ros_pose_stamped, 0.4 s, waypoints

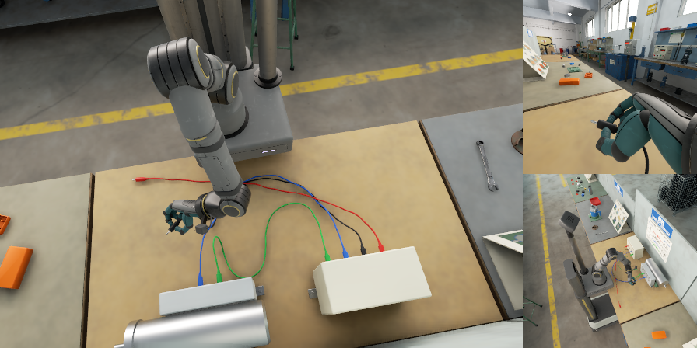R 360 -178 103, 40 -56 -73, -78 -63 6, 3, tips 15 26 90, 16 46 92, 5 38 53. Base. Camera 617 35 918, -41 5 -91, 19 98 -3
pose: {position: {x: 0.3602, y: -0.1785, z: 0.1034}, orientation: {x: 0.844, y: -0.390, z: 0.319, w: 0.183}}
gripper: {position: 0.0032}
thumb: {thumb_x: 0.0149, thumb_y: 0.0263, thumb_z: 0.0897}
index: {index_x: 0.0158, index_y: 0.0461, index_z: 0.0917}
middle: {middle_x: 0.0053, middle_y: 0.0380, middle_z: 0.0530}
base: {forward: 0.0000, left: 0.0000, turn_left: 0.000}

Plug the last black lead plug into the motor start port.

pose: {position: {x: 0.4037, y: -0.0977, z: 0.1043}, orientation: {x: 0.929, y: -0.185, z: 0.310, w: 0.084}}
gripper: {position: 0.0000}
thumb: {thumb_x: 0.0157, thumb_y: 0.0328, thumb_z: 0.0866}
index: {index_x: 0.0179, index_y: 0.0350, index_z: 0.0848}
middle: {middle_x: 0.0053, middle_y: 0.0380, middle_z: 0.0529}
base: {forward: -0.0001, left: 0.0000, turn_left: 0.000}
